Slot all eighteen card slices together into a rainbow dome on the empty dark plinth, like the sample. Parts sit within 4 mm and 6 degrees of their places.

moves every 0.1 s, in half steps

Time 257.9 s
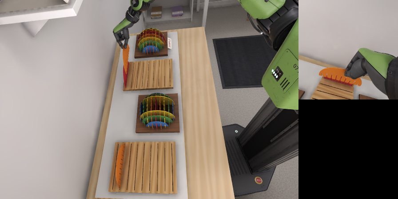C557 R440652427493596472401497517000t515540625i517553626m506545567r489542559e527567432

hold
hold
hold
hold
R500498498 B500500502
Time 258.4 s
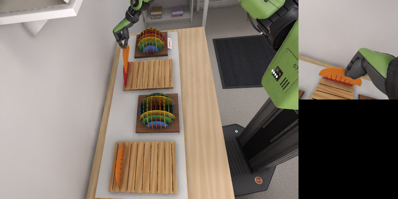C557 R439652427493596472401498517000t515540625i517553626m506545567r489542559e527567432

B500500513
B500500531
R498500496 B500500549
R496500492 B500500560
B500500562
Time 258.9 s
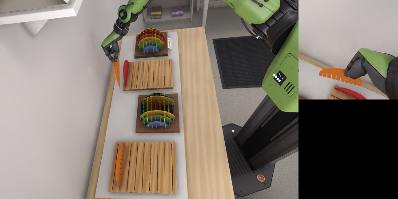C557 R429652405496596471400497504000t515540625i517553626m506545567r489542559e516566421

B500500557
B500500545
B500500527
R502498504
R502500506
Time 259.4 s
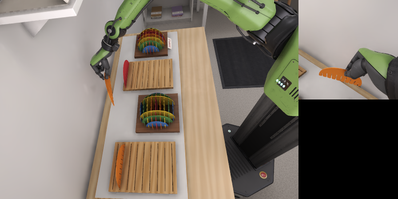C557 R421652379501596472401498490000t515540625i517553626m506545567r489542559e504566407

hold
hold
hold
R500498498
hold
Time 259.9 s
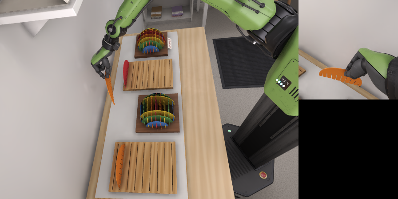C557 R421652381500596471400497490000t515540625i517553626m506545567r489542559e505566408

hold
hold
hold
R510502494502494498500
R522504487504484496500
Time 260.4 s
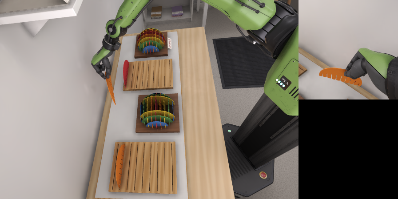C557 R423652380502596472401499487000t515540625i517553626m506545567r489542559e505566408

R537508481506472494500
R551510474506464492500
R561510472504458492500
R563508472504454492500
R565504472504452492500
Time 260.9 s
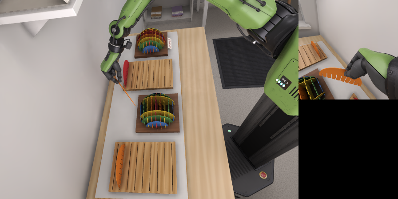C557 R438655373517597480412506453000t515540625i517553626m506545567r489542559e507565410

R565502472502452494500
R565500474498452496500
R565496476496452496500
R563494478496452496500
R563492480494452498500
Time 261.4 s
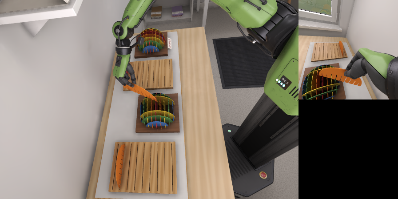C557 R455654367527596489442507419000t515540625i517553626m506545567r489542559e509564412

R563490480492454498500
R561488482490454500500
R558488486490458500500
R548488488490464500500
R536490493492472500500
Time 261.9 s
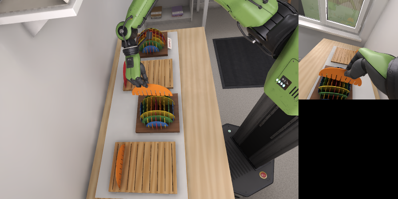C557 R469652363530595492474500404000t515540625i517553626m506545567r489542559e510563414

R524494495494482500500
R512496498496492500500
hold
hold
hold
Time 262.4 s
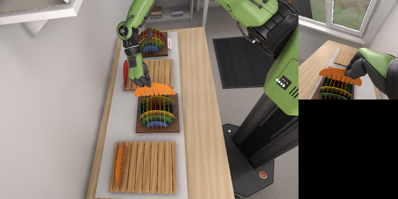C557 R472651363530595491482497402000t515540625i517553626m506545567r489542559e511563415

R500502498
R502502498502500500500
R502502498
hold
hold
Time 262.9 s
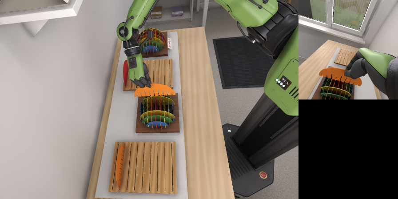C557 R472651363530595492482498402000t515540625i517553626m506545567r489542559e511563414

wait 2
R500502500
R500512500e500514500
R500528500e500530500
R500542500e500542500
R500552498e498546500
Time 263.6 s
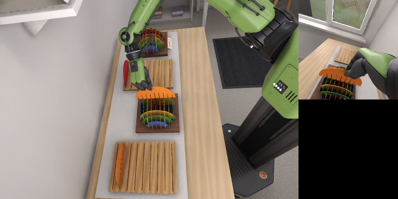C557 R472657363530595492482498402000t515540625i517553626m506545567r489542559e511568414

R500554498e498548500
R500550498e500546500
R498546498e500546500
R498544500e500544500
R498544500e500544500
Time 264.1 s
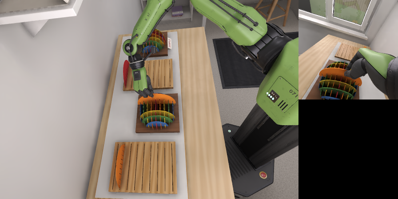C557 R472670363530595492482498402000t515540625i517553626m506545567r489542559e510581414

R500546498e500546500
R500544498e500544500
R498538498e502542500
R498526498e502534500
hold
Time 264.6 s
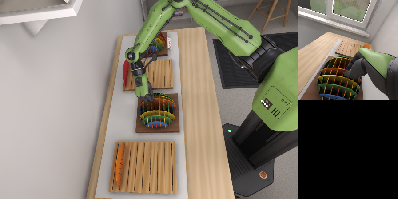C557 R472681363530595492482498402000t515540625i517553626m506545567r489542559e511593414

hold
R502500500
hold
hold
hold
R502502500t501506498i500495498
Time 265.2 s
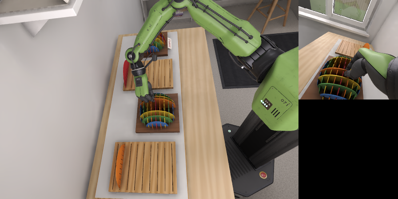C557 R472681363530595492482498402000t515540625i517553626m506545567r489542559e511593414

R502504500t500502499i500498499
Rt500499500i500501500
R500500500t500498500i500502500
R498486500t500497500i500503500
R498472500498498500500t500496500i499504500
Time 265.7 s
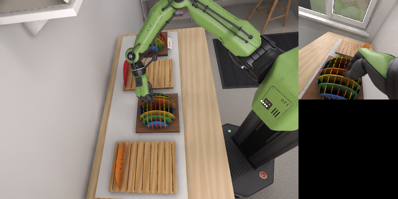C557 R472681363530595492482498402000t515538625i516555626m506545567r489542559e511592414

R492466498496490506500t500494500i499506500m500500502r500499503
R484468499495482518500t500496500m500499505r500499505
R474480501497470534500r501499505
R466496501498464548500m500499504r501500504
R462510501500460554500m500500502
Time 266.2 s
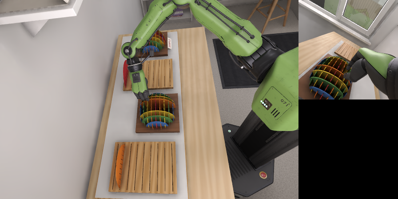C557 R467675363514599493500493400004t514533625i515561626m507544571r490540564e512590413

R460516501502458556500m500500502
R458518504504458556500
R458518502506458554500
R458514502508458554500
R458510500510458554500
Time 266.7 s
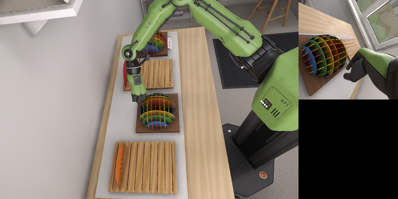C557 R453679363463592491542508410004t515533625i515561626m507543574r490541565e511589411

R460506499512458554500
R462502499512456552500
R462500499514456552500
R462500499516456551500
R464498497520456551500
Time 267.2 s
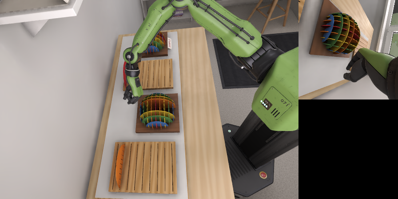C557 R441679363429567478562543434004t515533625i515561626m507543574r490541565e510589410

R466498497522458551500
R470496497522458549500
R474496499524458547500
R476500499526458547500
R480502499530458547500
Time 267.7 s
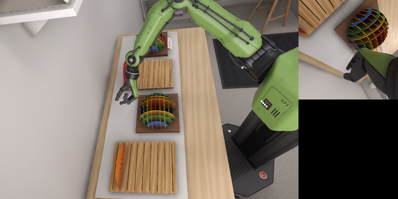C557 R433677361418538458552580471004t515533625i515561626m507543574r490541565e509590409

R482504497532458547500
R486504497534458545500
R488506496536458543500
R490506498538460541500
R494508498539460539500
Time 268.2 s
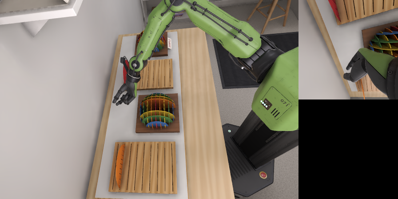C557 R429678360426523436518597514004t515533625i515561626m507543574r490541565e508592409

R494508498541460537500
R496510498543460536500
R498512498545460534500
R500514500547460532500
R500512502547462532500
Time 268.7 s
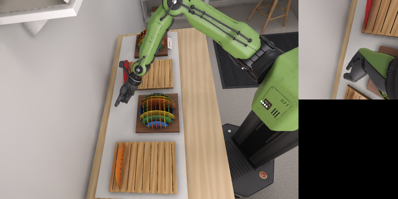C557 R429681359445530422474583550004t515533625i515561626m507543574r490541565e506593407

R502514502549462530500
R504516502551462528500
R504518504551464528500
R504520506553464526500
R504522508553464524500
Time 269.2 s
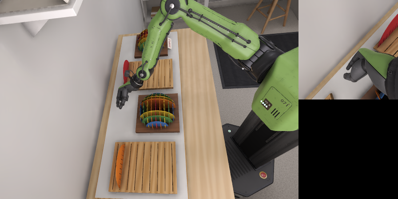C557 R430687360461554425436543564004t515533625i515561626m507543574r490541565e504595405

R504524508553466522500
R504526510551470518500
R504526510547472516500
R504520508536480511500
R502514504524486507500
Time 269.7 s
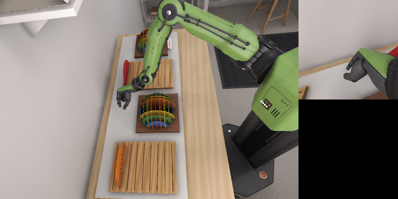C557 R431694363468576443416506555004t515533625i515561626m507543574r490541565e501598402

hold
R500502500
R500500500500500500500
hold
R500498500
R500490500e498488498
R500474500e498472496
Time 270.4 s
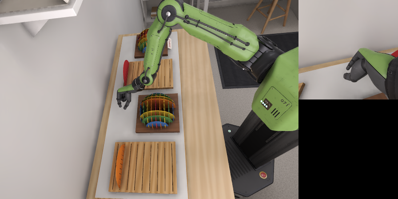C557 R431695364469579447414501551004t515533625i515561626m507543574r490541565e500597401

R500458500e500460500
R502446500e504454506
R502446500e504452508
R502452500e502454502
R500458498e498456496
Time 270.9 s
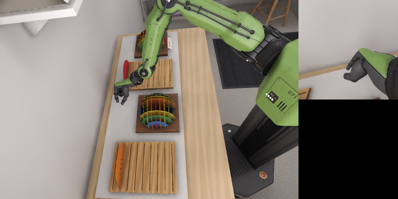C557 R431682364469579447414501551004t515533625i515561626m507543574r490541565e501585402

R500470498e494462490
R500486500e496480492
R500496500e498494496
R500500500500500500500
hold
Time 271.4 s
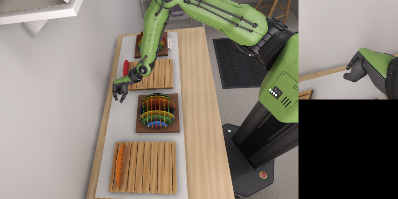C557 R431678364469579447414501551004t515533625i515561626m507543574r490541565e500580400

R500500500
B500500501
B500500509
B500500524
R500500496 B500500541
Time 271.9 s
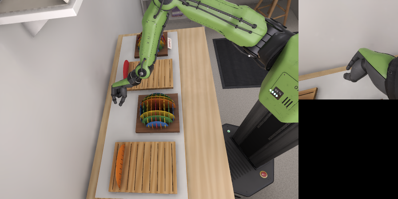C557 R431678359471579446413501549004t515533625i515561626m507543574r490541565e498580397

B500500555
R500500494 B500500564
R500500496 B500500569
B500500568
B500500562
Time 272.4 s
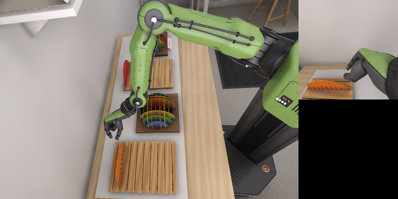C557 R430678313485579441403501525004t515533625i515561626m507543574r490541565e487580370

B500500551
B500500536
R500498504 B500500520
hold
R500498504
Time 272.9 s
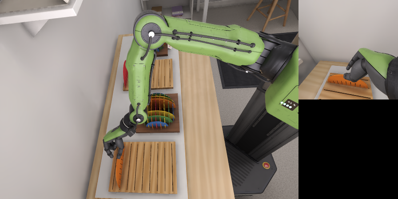C557 R433678297491579440401501516004t515533625i515561626m507543574r490541565e484580356

hold
hold
hold
R502516496504500498500
R504530496506500498500
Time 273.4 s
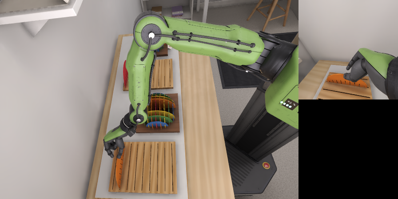C557 R433679297491580440401501516004t515533625i515561626m507543574r490541565e484581355

R504536496506502498500
R502530496504502498500
R502518498
hold
hold
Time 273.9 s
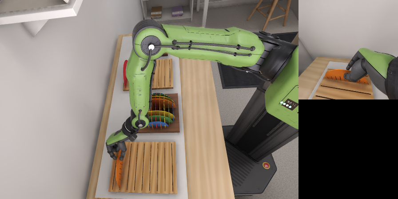C557 R434685297492582443401502517004t515533625i515561626m507543574r490541565e483583349

Rt501505500i501495500
Rt501506500i501494500
Rt500506500i500494500
Rt500505500i501494500
Rt500505500i501495500
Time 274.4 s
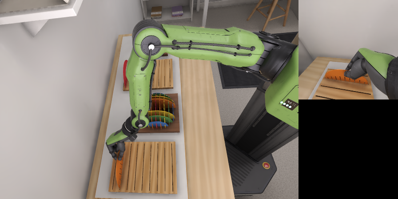C557 R434685297492582443401502517000t515539625i516555626m507543574r490541565e483583349

Rt500504498i501495498
R500500500t500506497i501493497m500500497r500500498
Rt501507497r500500497
Ri500498499m500500497
R500498500t501508498m500500497r500500497
R500490500m500500497r500500497e500490500
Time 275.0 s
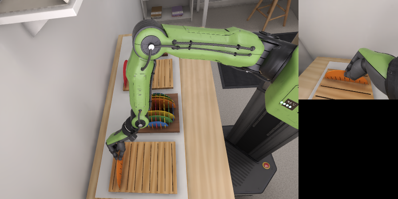C557 R434685297492582443401502517000t515538625i517550625m507543570r490541562e483583350

R500474500e500474500
R500456500m500501498r499501498e500460502
R502448500e500452504
R502452500e500454500
R502464500e500460492
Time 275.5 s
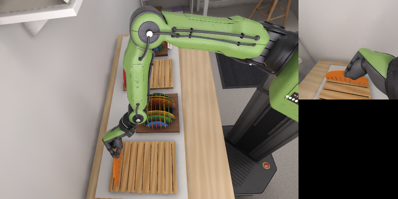C557 R434675297492582443401502517000t515538625i517550625m507544567r490542559e483573350

R500480498e500478492
R500494498
hold
hold
hold
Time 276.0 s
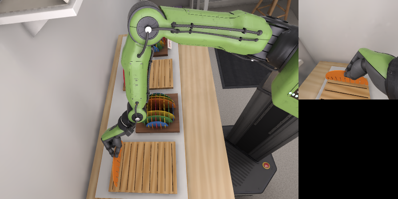C557 R434672297492582443401502517000t515538625i517550625m507545567r490542559e483570349

hold
B500500493
B500500478
R500500504 B500500459
B500500446
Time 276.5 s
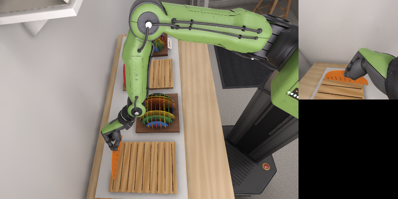C557 R432672307489582444403502523000t515538625i517550625m507545567r490542559e484570357

R500498506 B500500443
B500500450
B500500464
Rt502509497i500499499 B500500483
R500500494
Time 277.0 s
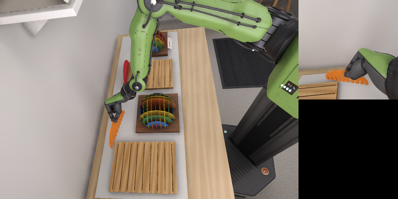C557 R430672335480582446407502538000t515538625i517551625m507545567r490542559e489570376

hold
hold
hold
R500500500
hold
